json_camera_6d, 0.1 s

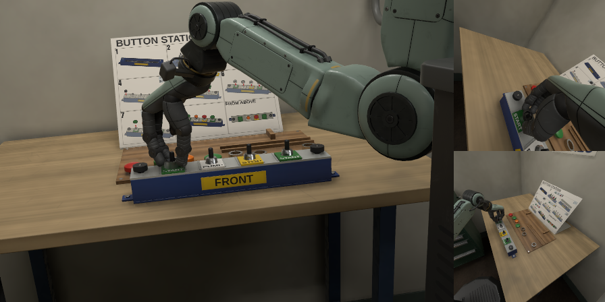R -103 10 900, 7 95 29, -72 -15 68, 21, tips 14 34 148, 32 72 150, 9 77 150, -13 50 71. Base. Camera 331, -7 -95 -29
{"arm": {"position": [-0.103, 0.010, 0.900], "rotation": [-0.691, 0.254, -0.677, -0.720, -0.155, 0.677], "gripper": 0.021, "thumb": [0.014, 0.034, 0.148], "index": [0.032, 0.072, 0.150], "middle": [0.009, 0.077, 0.150], "ring": [-0.013, 0.050, 0.071]}, "base": [0.000, 0.000, 0.000]}

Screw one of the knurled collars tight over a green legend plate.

{"arm": {"position": [-0.102, 0.009, 0.900], "rotation": [-0.840, 0.211, -0.500, -0.538, -0.210, 0.816], "gripper": 0.006, "thumb": [0.024, 0.060, 0.140], "index": [0.029, 0.059, 0.145], "middle": [0.008, 0.063, 0.144], "ring": [-0.013, 0.051, 0.068]}, "base": [0.000, 0.000, 0.000]}
